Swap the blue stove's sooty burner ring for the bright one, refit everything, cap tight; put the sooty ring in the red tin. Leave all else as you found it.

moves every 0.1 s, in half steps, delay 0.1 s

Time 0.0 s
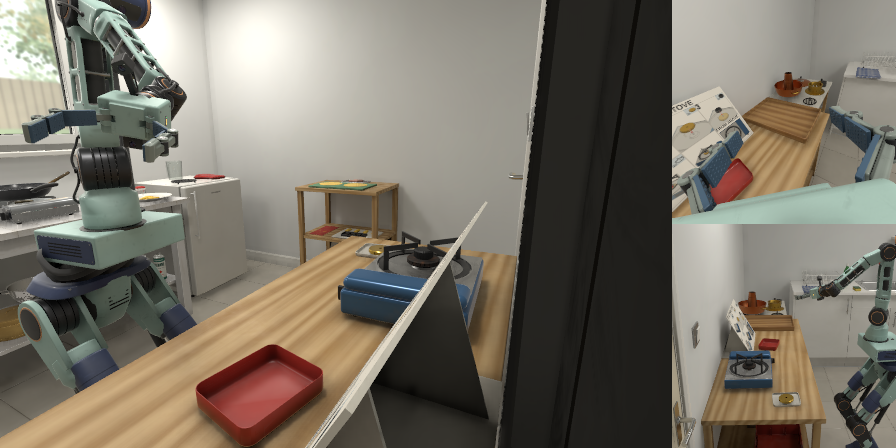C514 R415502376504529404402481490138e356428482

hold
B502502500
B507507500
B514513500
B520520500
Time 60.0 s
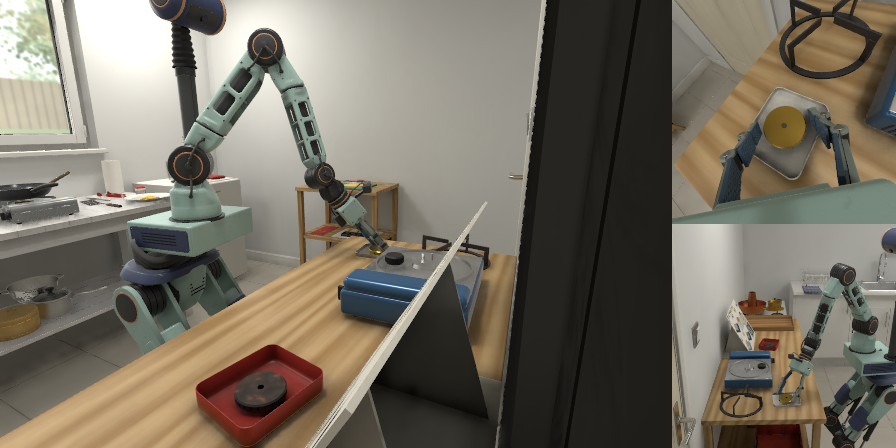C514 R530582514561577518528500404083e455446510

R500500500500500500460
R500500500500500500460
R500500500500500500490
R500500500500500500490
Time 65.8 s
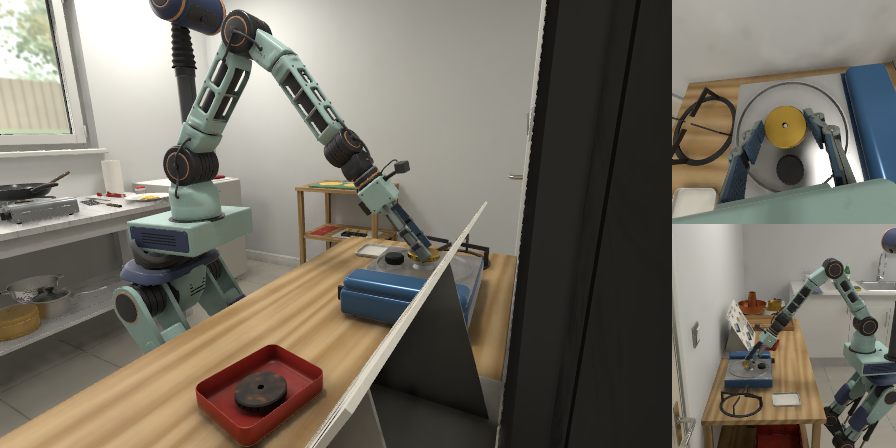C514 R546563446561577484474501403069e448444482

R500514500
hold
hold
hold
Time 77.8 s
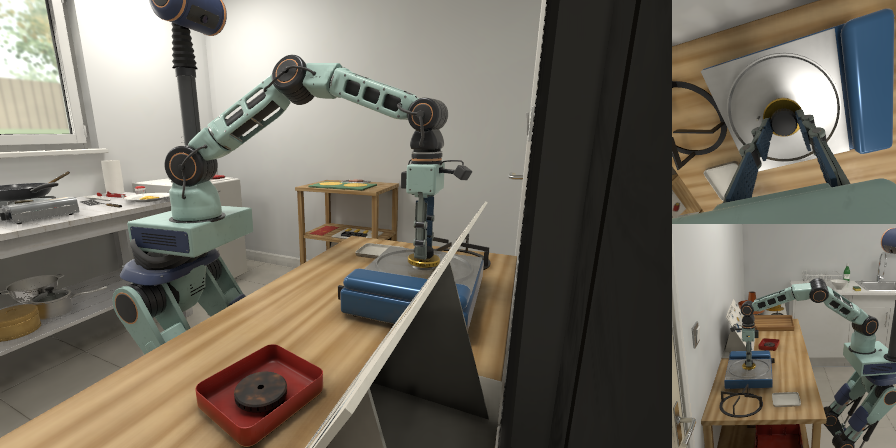C514 R547561446500600500455500411043e474467490

hold
hold
hold
R498504501500490500500
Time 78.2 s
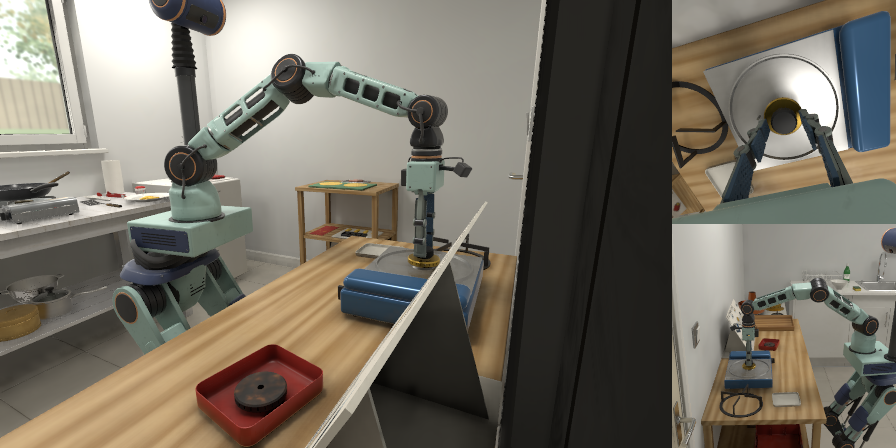C514 R547560446501600500455500411055e474467490

R500504500498452501500
R499506498498414501500
R500506500501396502500
R500502500501394502500
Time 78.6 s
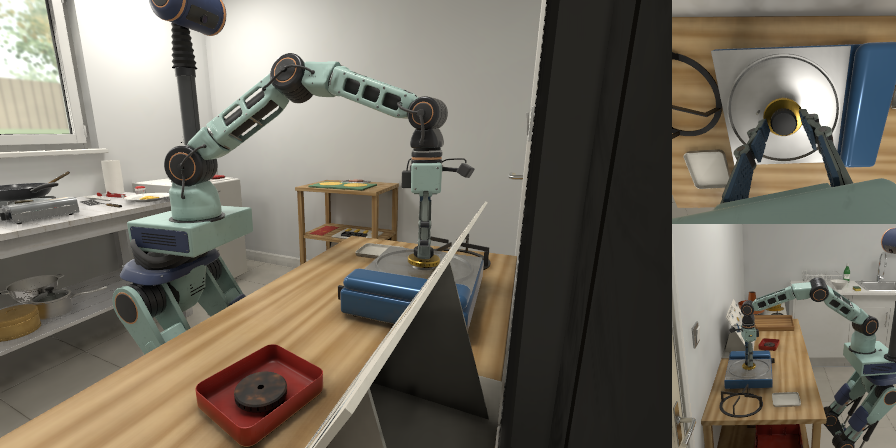C514 R547561446500600499487499401055e473466489

R502500499500392500500
R500500500500394500500
R498500501500396500500
R500500500500394500500
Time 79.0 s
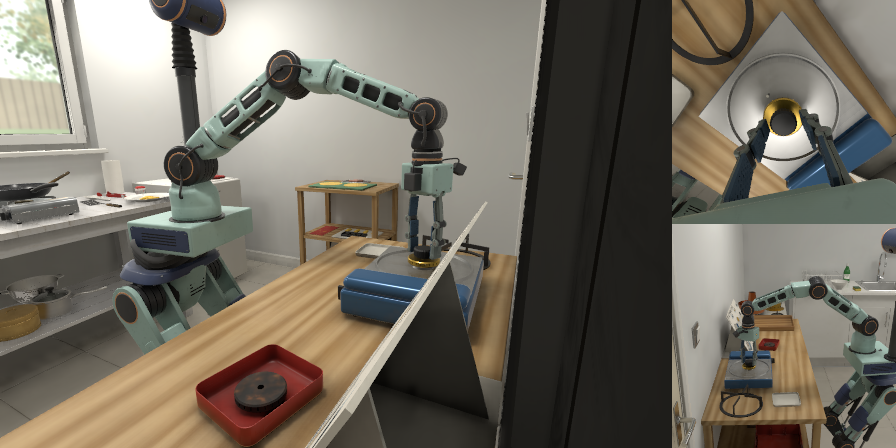C514 R547561446500600500563500422055e472465484

R500500500500394500500
R500500500500394500500
R500500500500396500500
R500500500500396500500
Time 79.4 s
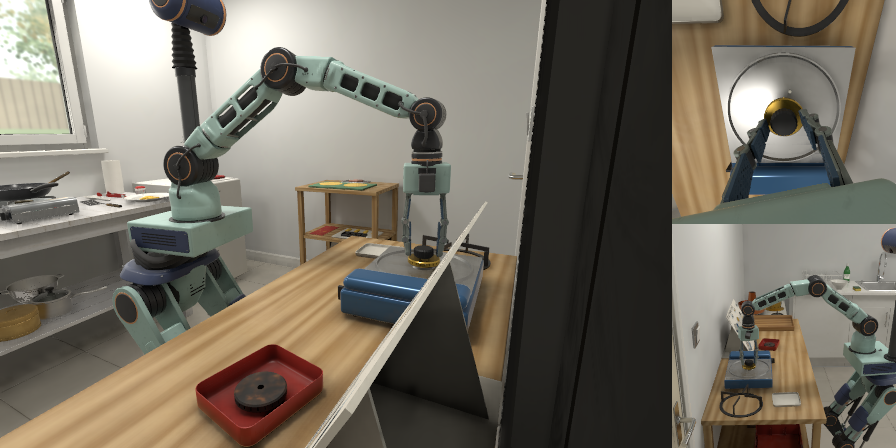C514 R547561446500600500600500491055e470464479

R500500500499394503500
R500500500498394501500
R501500502500394500500
R500500500501394502500
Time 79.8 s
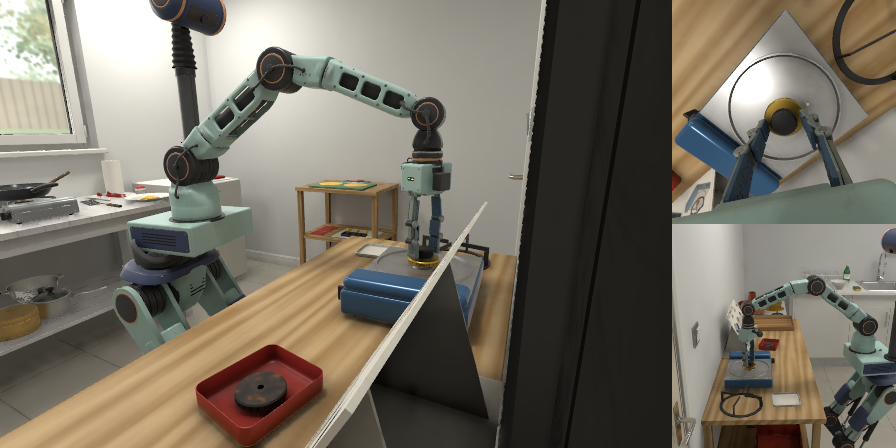C514 R547561446500600500576500565055e468464474

R500500500501394502500
R500502500500394500500
R499500498500394500500
R500500500498394501500
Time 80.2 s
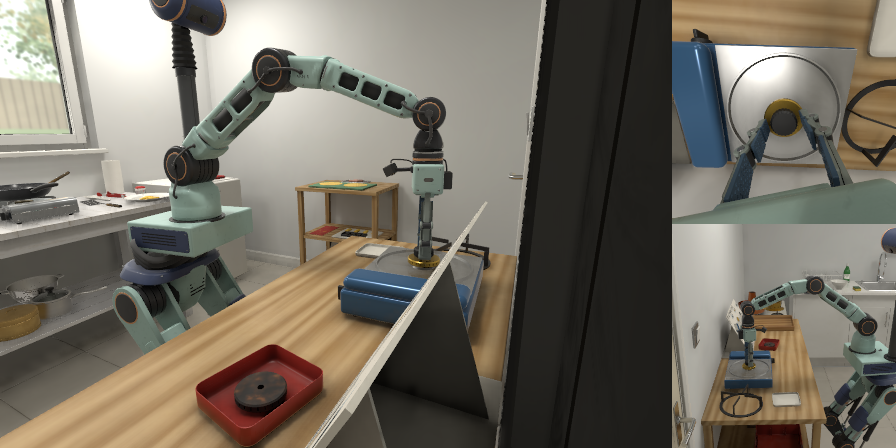C514 R547561446500600500506500600055e466465469

R500500500498394501500
R500500500500394500500
R500500500500396500500
R500500500500394500500
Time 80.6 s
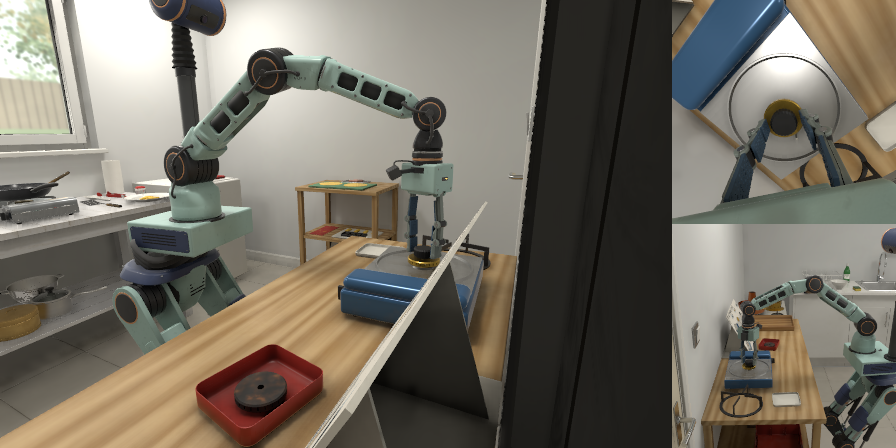C514 R547561446500600500433500574055e465466465

R498500501500394500500
R500500500500392500500
R500500500498394501500
R500500500498394501500
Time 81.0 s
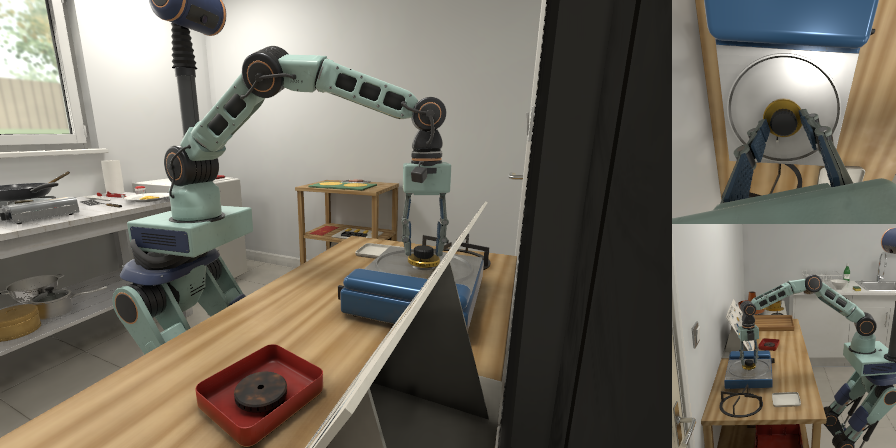C514 R546562446500600500400500503055e463467460

R500500500500394500500
R500500500500394500500
R500500500498394501500
R501500502498402501500
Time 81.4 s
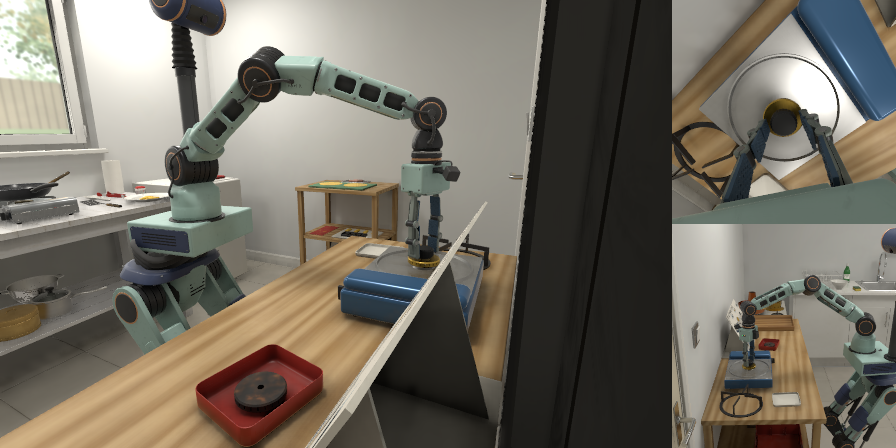C514 R547561446500600500428500430055e462469456

R500502500500426500500
R500502500500454500460
R500500500500478500460
R501498502500494500460
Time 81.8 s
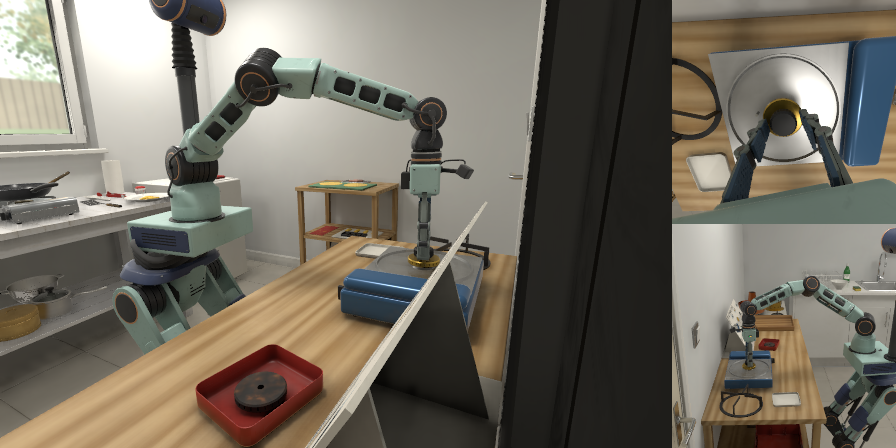C514 R547562446501600499477500403054e461471453

R500500500500500500460
R500500500500502500490
R500500500500502500490
R500500500500510500490
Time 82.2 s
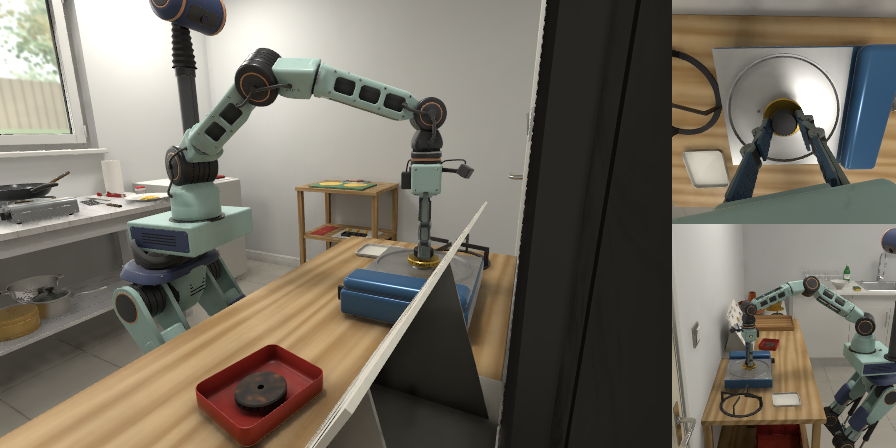C514 R547562446501600500479500402042e461471453

R500500500500548500500
R500500500502586499500
R500500500502602499500
R500500500502604499500
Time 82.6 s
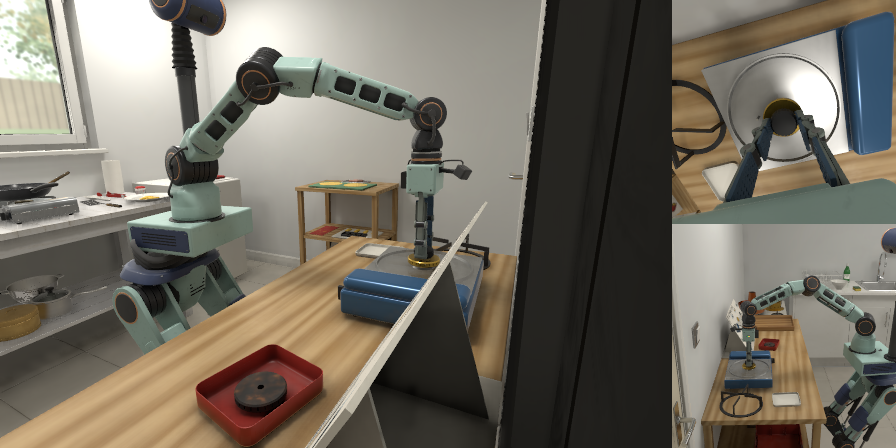C514 R547562446500600499448500415041e462469455

R500500500502604499500
R500500500502604499500
R500500500501604497500
R500500500501604497500e500492513
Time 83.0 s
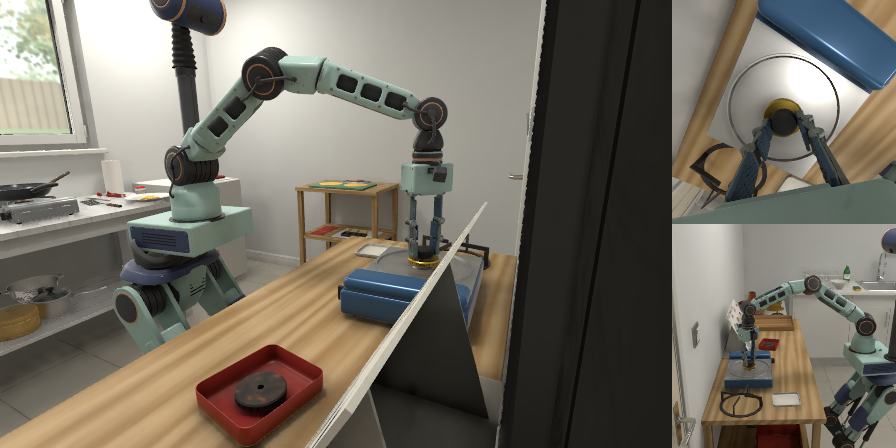C514 R547562446499600499403499477041e464468460

R500500500501604497500
R500500500501606497500
R500500500501604497500
R500500500499604498500
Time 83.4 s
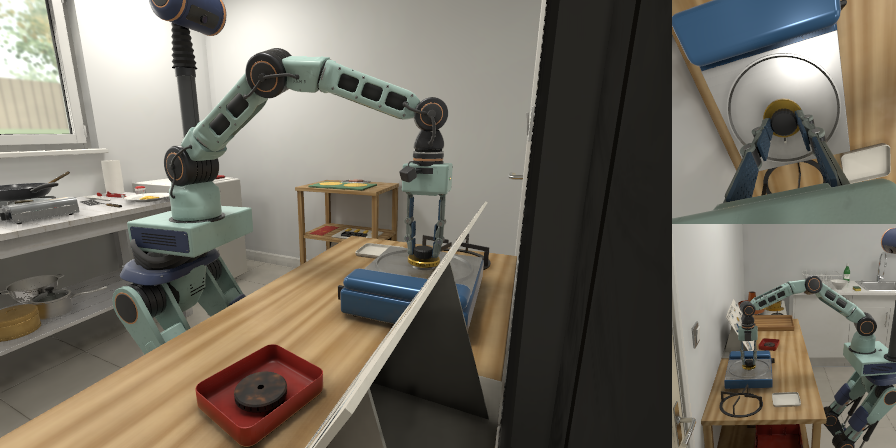C514 R547562446499600500415499553041e465467463

R500500500499604498500
R500500500499604498500
R500500500499604498500
R500500500499604498500
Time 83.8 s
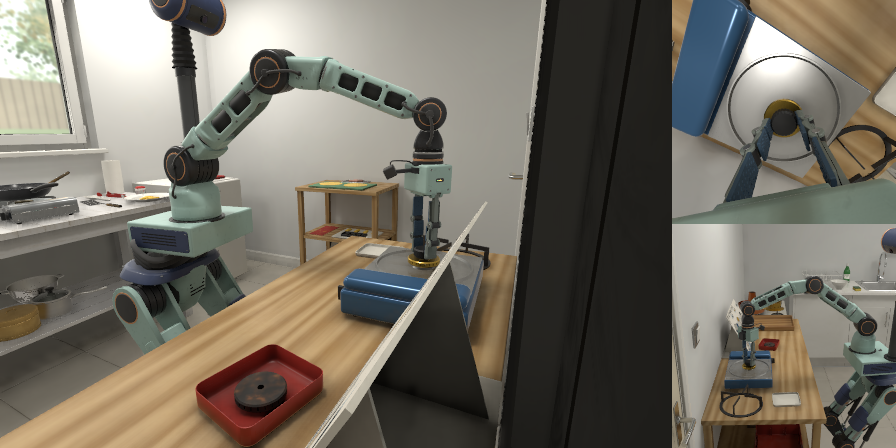C514 R547562446499600501478499597041e466465468

R500500500499604498500
R500500500499604498500
R500500500500604500500
R500500500500606500500
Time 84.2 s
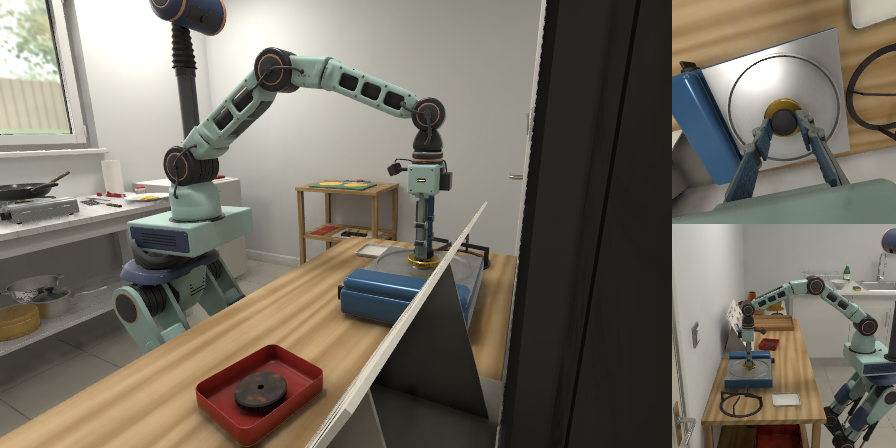C514 R547562446500600501553500585041e468465473

R500500500500604500500
R500500500500604500500
R500500500500606500500
R500500500499606498500
